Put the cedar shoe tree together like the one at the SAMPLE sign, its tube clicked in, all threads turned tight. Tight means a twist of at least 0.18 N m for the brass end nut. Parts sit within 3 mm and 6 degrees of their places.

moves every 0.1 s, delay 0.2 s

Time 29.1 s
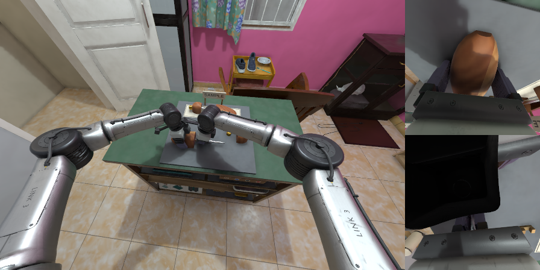C555 R496643340480598503513500599011e569582289 L478645344524597497513500599083e401586299

hold
hold
hold
R500500499
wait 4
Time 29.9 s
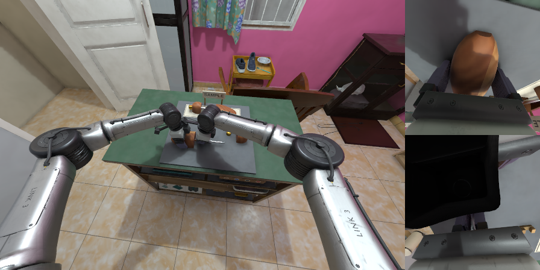C555 R496642340480598503513500599011e569582289 L477645344524597497513500599083e401586298

hold
hold
hold
hold
R500500499500500500511
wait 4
R499500500
R500498500500500500523
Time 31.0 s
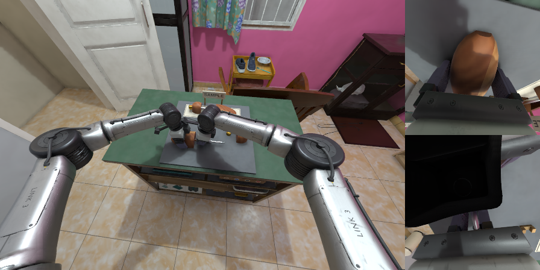C555 R496642340480598503513500599022e569582289 L477645344524597497513500599083e401586299

R502493500
R504487500
R507480500
R515478501500500499535
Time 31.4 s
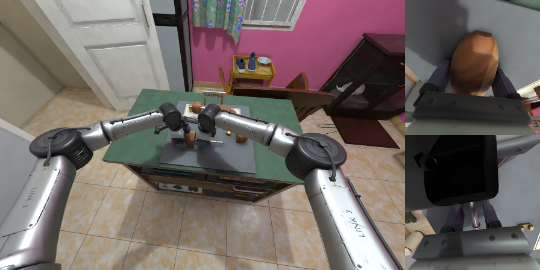C555 R497639340480598503513500599045e570580289 L477645344524597497513500599083e401586298

R526479503499500497500
R538485504499500495500
R548492505499500495500e529488492
R555496505499500494500e530488491
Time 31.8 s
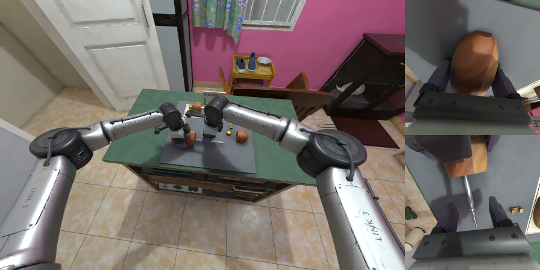C555 R508631342484599502513500599072e577575288 L477645344524597497513500599083e401586298

R557496505499500493500
R556497505499500494500
R554498505499500494500
R548498505499500494500
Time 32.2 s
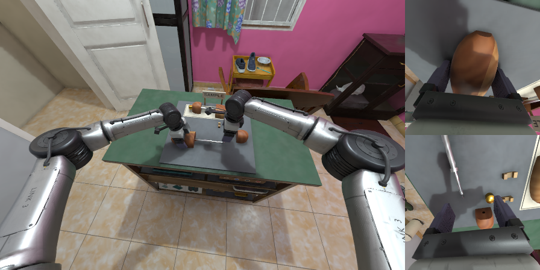C555 R532629344493600501513500599080e590572283 L477645344525597497513500599083e401586298

R538500504500500495500e514496494
R526501502500500497500e510497495
R513502501e504499499
R505503501
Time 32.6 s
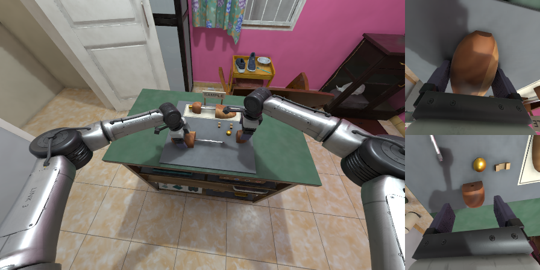C555 R549629345499600500513500599080e597570280 L477645344525597497513500599083e401586298

R501502500
hold
hold
hold
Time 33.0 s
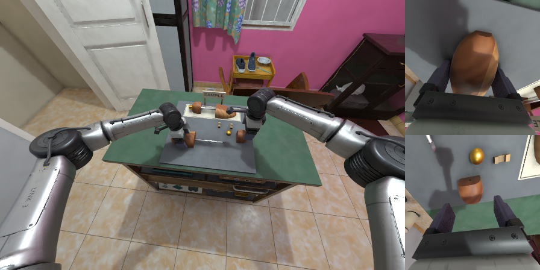C555 R551629346500600500513500599080e598570280 L477645344525597497513500599083e401586298

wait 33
R499501500
R496504500
R493509500
R491517500
R491523501
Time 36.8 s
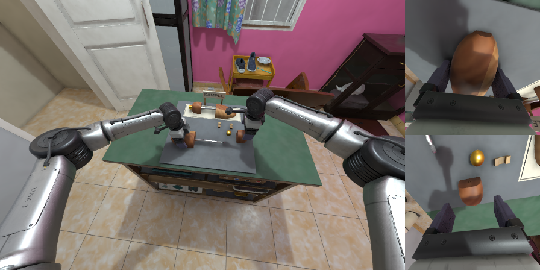C555 R549631346500600500513500599080e597571280 L477645344525597497513500599083e401586298

R494526500
R498525499
R500520500
R500513500
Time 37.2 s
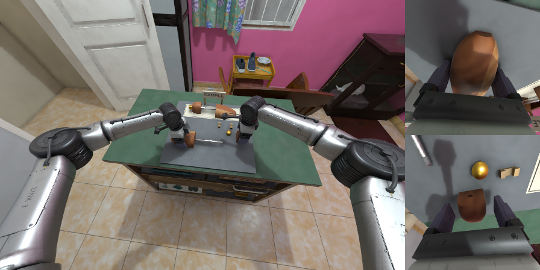C555 R547641346500600500513500599080e594577281 L477645344525597497513500599083e401586298

R500506500
R500502499
hold
R499500499500500499472
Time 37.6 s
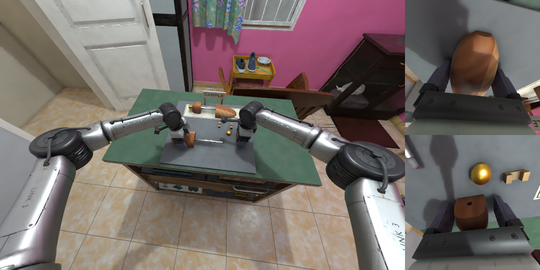C555 R547645346500600500513500599080e594579281 L477645344525597497513500599083e401586298

hold
hold
R500500500
hold
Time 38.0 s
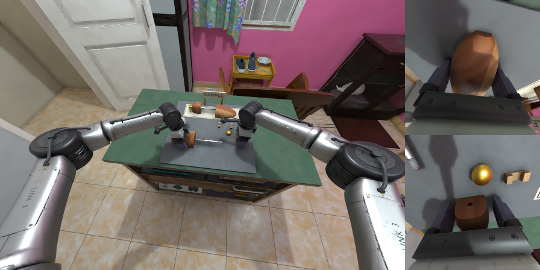C555 R547645346501600500513500599068e593579282 L477645344525597497513500599083e401586298

hold
hold
hold
R500501499500500500496
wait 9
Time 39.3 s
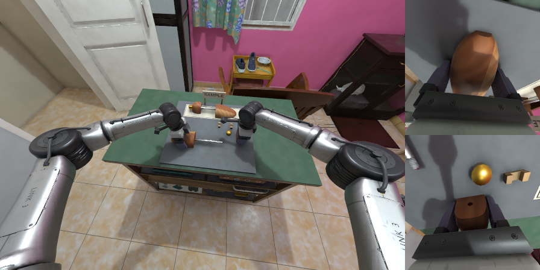C555 R547645346501600500513500599055e593579281 L477645344525597497513500599083e401586298

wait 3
R497499497e500496500
R493498493e500495501
R484497486e501495500
R478498480e501497500
R476499479e497497502
R477501482
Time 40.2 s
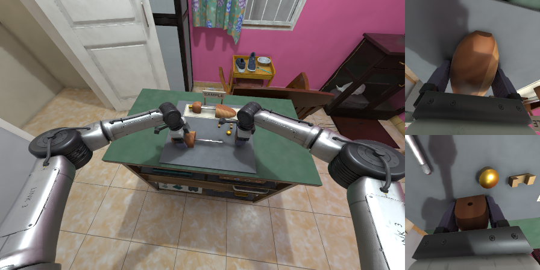C555 R542644342501600500513499599055e594577282 L477644344525597497513500599083e401585298

R481502490
R486503496
R490501500
R491501501
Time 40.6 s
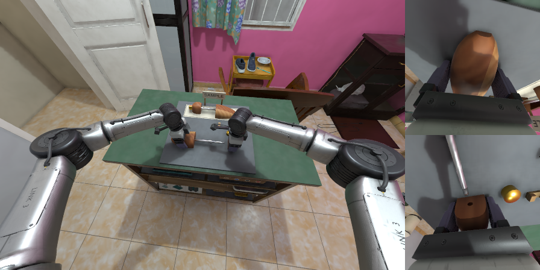C555 R533645336501600500512500599055e591578283 L477645344525597497513500599083e401586298

R491501501
R492500500
R494500500
R496500500
